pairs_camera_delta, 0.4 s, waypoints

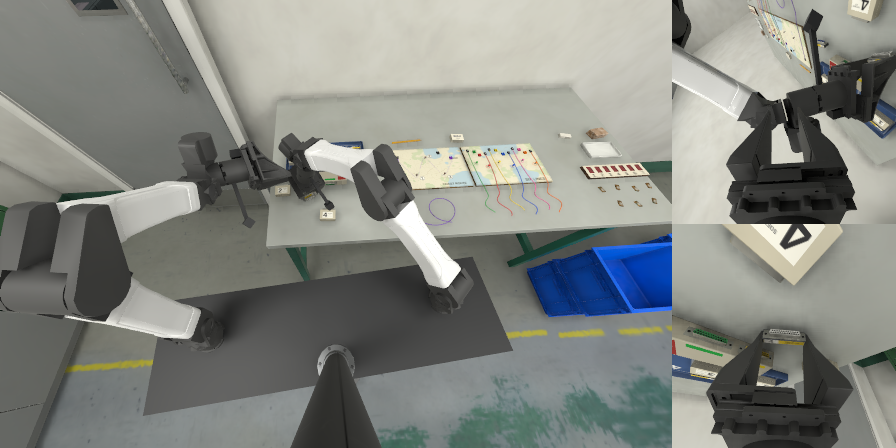R -95 -105 826, -18 17 97, -84 49 -25, 54. L -135 -125 600, 85 -31 42, -39 15 91, 36. Camera 706, 0 -45 -89

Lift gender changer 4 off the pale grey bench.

R: position x=+8 y=-6 z=-19 rotation rx=-1.1 ry=+1.2 rz=+3.9 grip=-10 | L: position x=+0 y=+0 z=+0
